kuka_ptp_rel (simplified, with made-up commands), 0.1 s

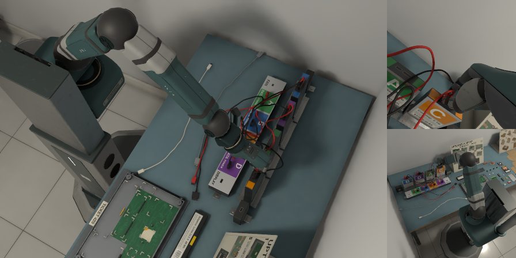R joints 92 38 101 -1 1, 59 -629 174, 1 -9 -100, -4 -100 9, 0, tips 15 39 124, 16 54 125, 7 45 62. Torso joints 686. Base. Camera -419 -781 1431, 35 28 -89, 49 -87 -7

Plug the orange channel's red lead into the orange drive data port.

PTP_REL {A1 -0.05, A2 0.10, A3 -0.02, A4 -0.05, A5 -0.26}
